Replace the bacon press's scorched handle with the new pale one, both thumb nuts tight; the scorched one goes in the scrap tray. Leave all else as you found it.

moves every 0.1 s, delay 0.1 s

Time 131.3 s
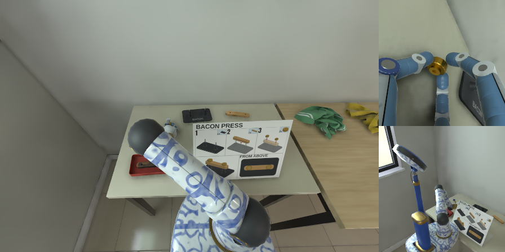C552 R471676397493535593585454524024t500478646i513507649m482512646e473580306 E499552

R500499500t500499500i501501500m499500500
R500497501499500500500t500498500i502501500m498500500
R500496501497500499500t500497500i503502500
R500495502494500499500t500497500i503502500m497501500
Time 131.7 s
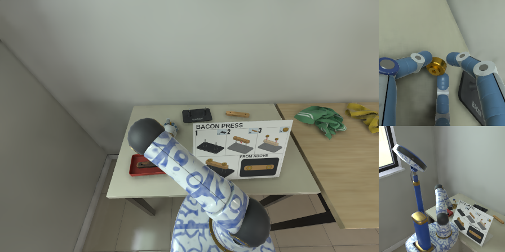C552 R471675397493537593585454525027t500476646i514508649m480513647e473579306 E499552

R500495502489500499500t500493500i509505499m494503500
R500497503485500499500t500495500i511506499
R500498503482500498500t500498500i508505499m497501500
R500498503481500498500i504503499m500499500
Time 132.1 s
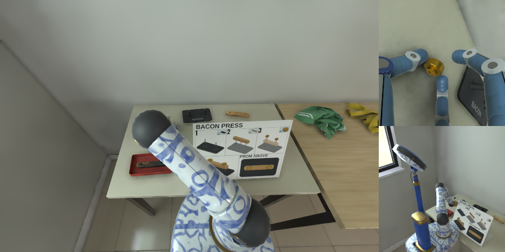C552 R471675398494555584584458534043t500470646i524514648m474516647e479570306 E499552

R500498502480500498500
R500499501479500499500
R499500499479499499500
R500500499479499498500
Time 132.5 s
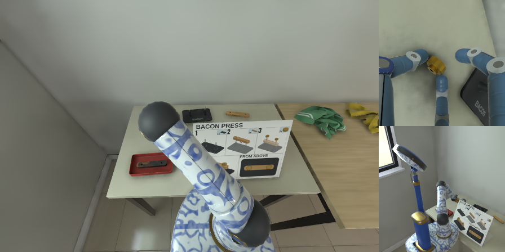C552 R471675398495574567584466543042t500471646i525515647m475515647e483566307 E499552

R500500499479500498500
R500501499480500498500
R501501499481500498500
R501501499482500499500e506510516
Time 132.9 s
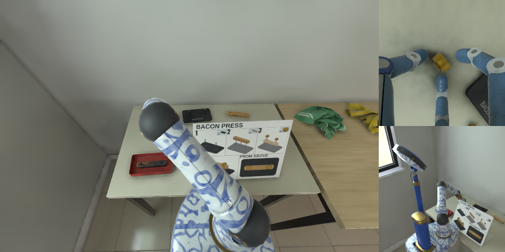C552 R471676397497592540583480552042t500471646i525515647m475514647e483568309 E499552

R501501499485500499500
R501501499490500499500
R500500499495500500500
R500500500498500500500
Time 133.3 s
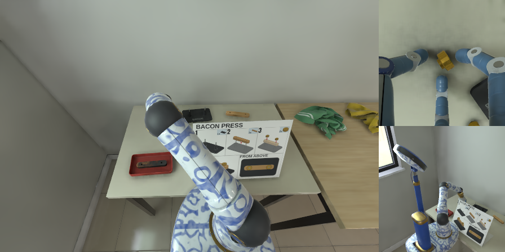C552 R471676396498597526582487555042t500471646i525515647m475514647e484571313 E499552

hold
hold
R500500498
R500501495
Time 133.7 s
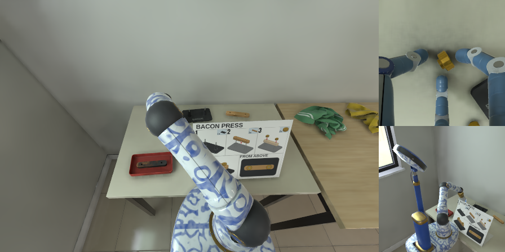C552 R471677396498597525582487555042t500471646i525515647m475514647e485571314 E499552

R500501494
R500500494
R500498495
R500498495
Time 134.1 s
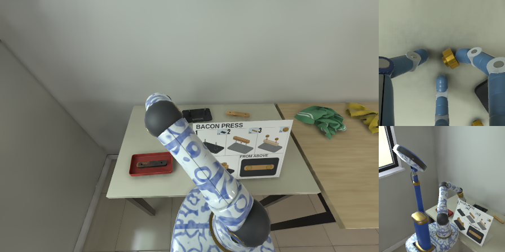C552 R471677393498597525582487555042t500471646i525515647m475514647e484570312 E499552

R500498495
R501497495
R501495496
R501494498
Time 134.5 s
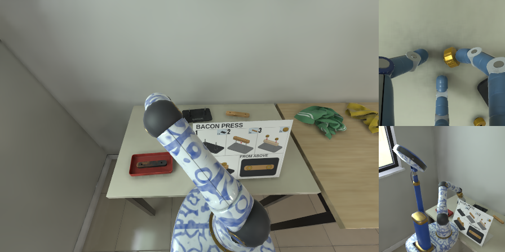C552 R471676392498597525582487555042t500471646i525515647m475514647e485568311 E499552

R500490500
R500488501
R500492500
R500497500
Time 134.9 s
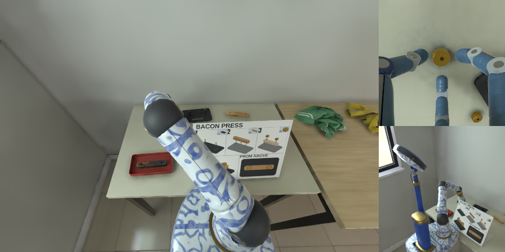C552 R471672392498597525582487555042t500471646i525515647m475514647e485566310 E499552

hold
hold
R507494501501497500500t500497500i502501500m497501500
R515489503502494499500t500492500i507504500m492504500
R529486506505489500500t500490500i509505500m490505500
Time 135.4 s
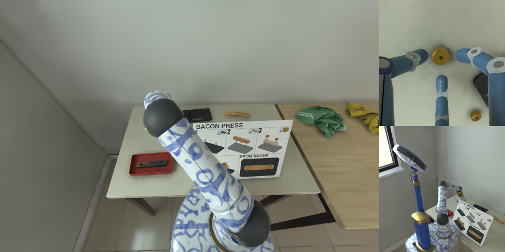C552 R473670392498597526581487557045t500469646i526515647m474515647e488563309 E499552

R540488509509485500500t500492500
R549491511514481499500
R553493511517479497500
R555493512517478494500
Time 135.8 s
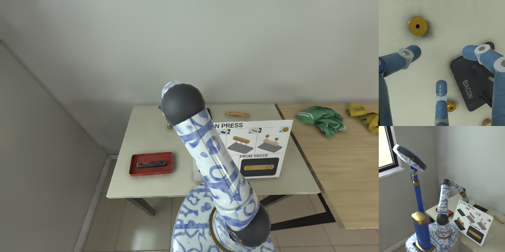C552 R490666396492592539565475572063t500460646i534520647m465519647e506552313 E499552

R556493512516478490500
R554493512511478485500
R553494512506478482500
R554495513503478480500
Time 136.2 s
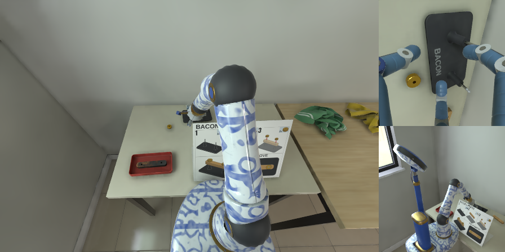C552 R510663400491585552539454580064t500460646i534520647m465519647e524548315 E499552

R556495514501478480500
R554495513500478480500
R554495513499478480500
R555495513497479481500
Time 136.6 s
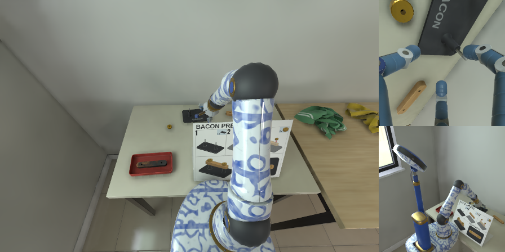C552 R533661405498585552496448585064t500460646i534520647m465519647e536549317 E499552

R554495513493479482500
R554496514485478485500
R554498516478477488500
R555503516474478493500
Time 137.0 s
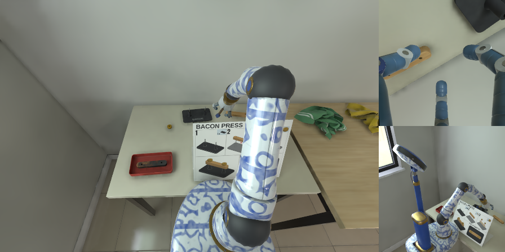C552 R557660411504591542456464582064t500460646i534520647m465519647e548553321 E499552

R552509514474479497500
R542518510479482500500
R530525507485485501500
R516525504491489501500
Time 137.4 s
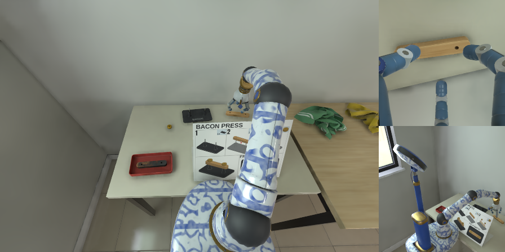C552 R577663415502600508431495572064t500460646i534520647m465520647e561575334 E499552

R506521502496493500500
R501512501
R500504500501499500500
hold
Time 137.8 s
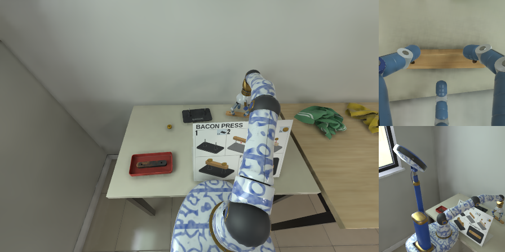C552 R582672416500600500423500563064t500460646i534520647m465520647e564589339 E499552

hold
hold
hold
R499505500t500505500i495497500m506497500
R499510500500499500500t500511500i490494500m511495500
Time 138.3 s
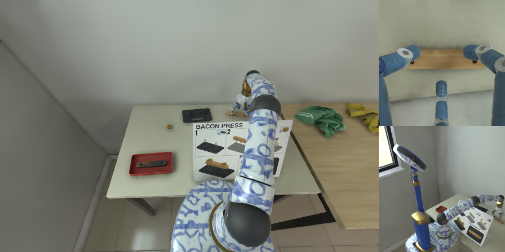C552 R582672416500600500422500563064t500460646i534520647m465519647e564589339 E499552

R499513500t500512500i489494500m511494500
R499512500i493496500m507496500
R499509500t500504499i494497498m506497498
R500506500t500507498i490494496m510494496
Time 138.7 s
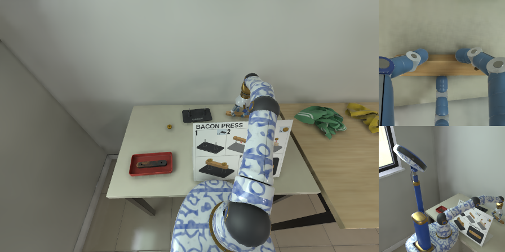C552 R581677416500600500422500562040t500472646i524514647m475514647e564591340 E499552

R500503500t500508497i488493495m513493495
Rt500508497m513493495
Rt500508497i490496496m513492495
hold
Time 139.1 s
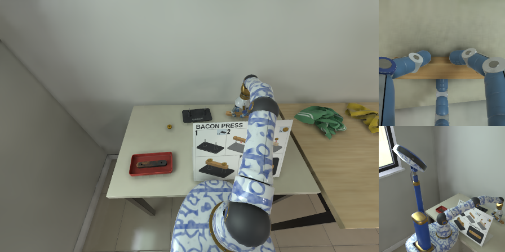C552 R582678416500600500422500562033t500475645i519508644m477514646e564591340 E499552

hold
R499492500500499500500t500505498i493500497m512493495
R497483499502499499500i495501498m511493496
R488475497509498497500t500503499i495502499m510493496
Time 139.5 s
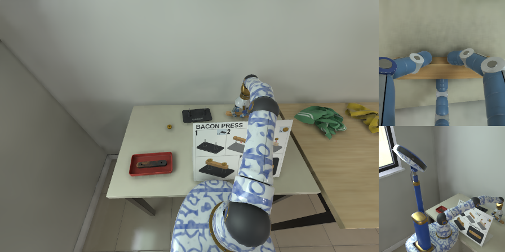C552 R581677416500600500422500562031t500476645i518506644m477514646e564591340 E499552

R477471494518497496500i496502499m510494496
R466472489526496495500t500502499
R459477486530495494500i496502499m509494496
R453481484524494496500
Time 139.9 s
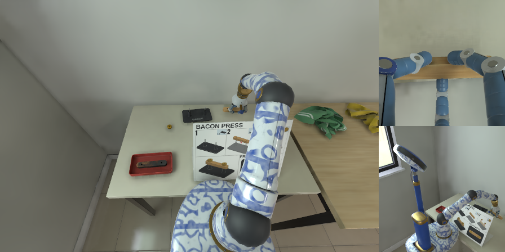C552 R573667415506597524419490558031t500476645i519507644m477514646e560566329 E499552

R450483485513494499500i496503499
R451485487505494502500t500502500
R451485488500494502500
R451484488496494502500
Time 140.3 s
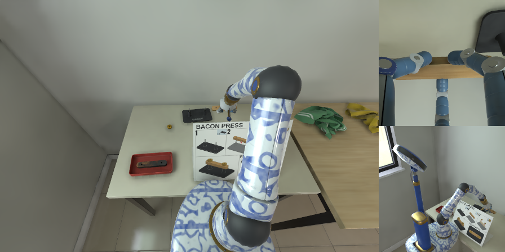C552 R553659409505588547414480547031t500476645i519507644m477514646e548550318 E499552

R450484488491493502500
R451485490481494502500
R453487492471495500500
R457493493470496499500
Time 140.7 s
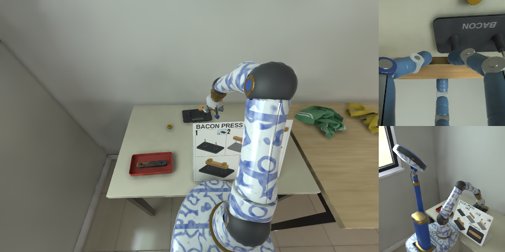C552 R530652404499595530411486542032t500476645i519507644m477514646e540550319 E499552

R466501494477496499500
R478509495485497499500
R488514497492498500500
R495511499497499500500
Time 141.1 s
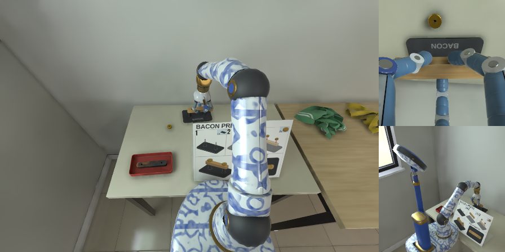C552 R518652401500600503409499541032t500476645i519507644m477514646e536558327 E499552

hold
hold
R500500508
R499500518501501500500
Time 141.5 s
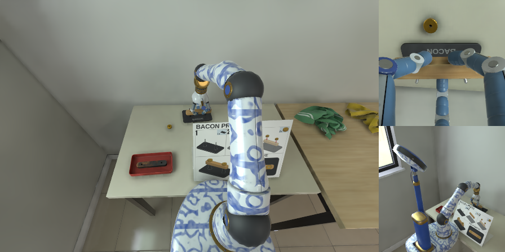C552 R516655401500600500408500540032t500476645i519507644m477514646e535560329 E499552

R498501527502501500500
R497502530502501501500
R498505524502501501500
R499508515i496504500
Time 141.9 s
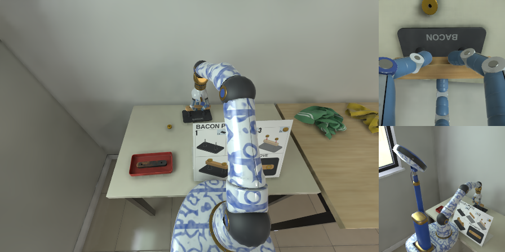C552 R516655411500600502409499541032t500476645i519507644m477514646e534568334 E499552

R500505507
hold
R500500500501500500500
hold
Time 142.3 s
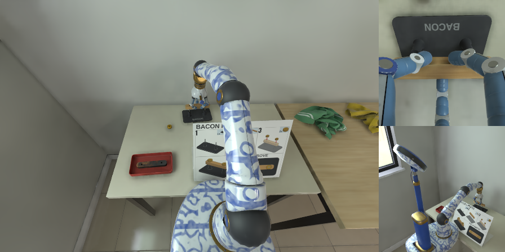C552 R515658415499600503409498541032t500476645i519508644m476514646e533573337 E499552

hold
hold
R500502500
R500504500
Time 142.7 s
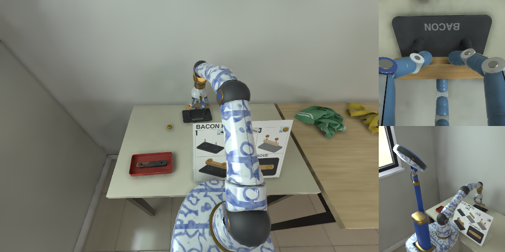C552 R515658415499600503409498541032t500476645i519508644m476514646e533573337 E499552

R500505499
R500505499
R500505500
R500505500i496502499
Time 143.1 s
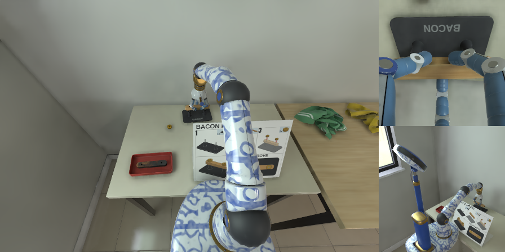C552 R515660415499600503409498541032t500476645i519508644m476514646e533573337 E499552

R500505500
R500505500
R500505500
R500499500i496503499m509494497
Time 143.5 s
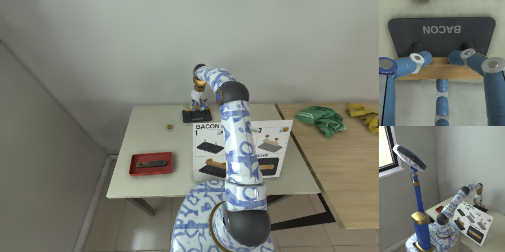C552 R515662415499600503409498541032t500476645i519508644m476514646e533574338 E499552

hold
hold
Rm510494496
R500500500
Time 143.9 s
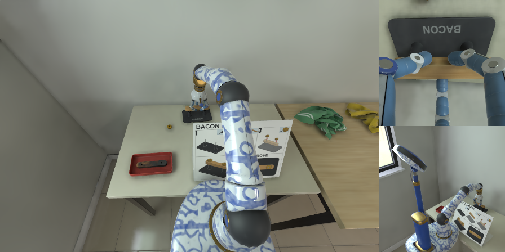C552 R515662415499600503409498541032t500476645i518508644m476515646e533574337 E499552

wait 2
R501499500
hold
R500501500
R500504500
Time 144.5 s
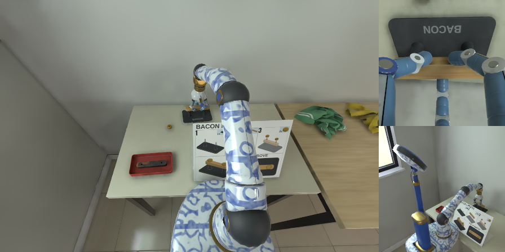C552 R515662415499600503409498541032t500477645i518508644m476515646e533574337 E499552

R500505500
R500505500
R500505500
R500505500
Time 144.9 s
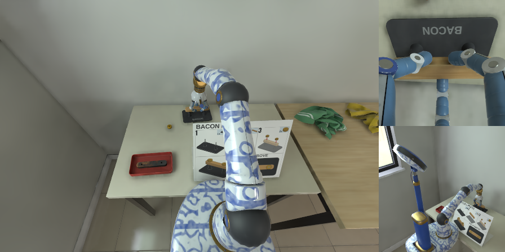C552 R515664415499600503409498541032t500477645i518508644m476515646e533575338 E499552

R500505500
R500504500
hold
hold
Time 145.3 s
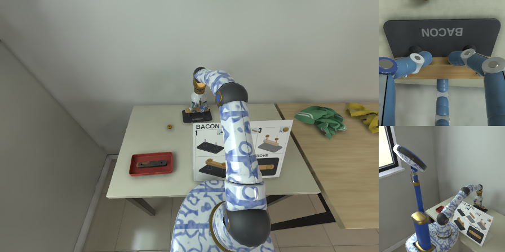C552 R515666415499600503409498541032t500477645i518508644m476515646e533576338 E499552

Rt500501499
R500500500500499500500t500501500i498501500m505497499
Rt500499500i501500500m500500501
R500499500500499500500i501501500m499501500
R500498500500498500500t500498500i502501500m499501499
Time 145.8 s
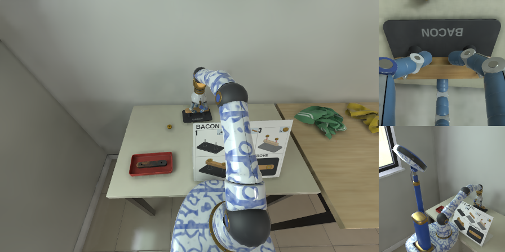C552 R515666415499600503408498540033t500476645i519508644m476515647e533576339 E499552

R501490500t500497500i502502500m498501499
R501482499500498500500t500496500i503502500m497502499
R502481495500494500500m498501500
R504487489500487499500t500497500i504504501
